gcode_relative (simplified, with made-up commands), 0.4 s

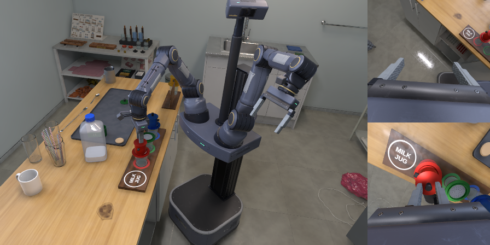R 530 -22 181, 0 -1 -100, -20 -98 1, 28. L 274 459 469, 56 -4 -83, -8 -100 0, 110. Base. Camera 1010 888 992, -52 -63 -57, -80 60 6

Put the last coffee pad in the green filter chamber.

T1 G91 G1 X-0.5 Y-8.1 Z43.9 A-0.1 B0.1 C0.5 S57.4
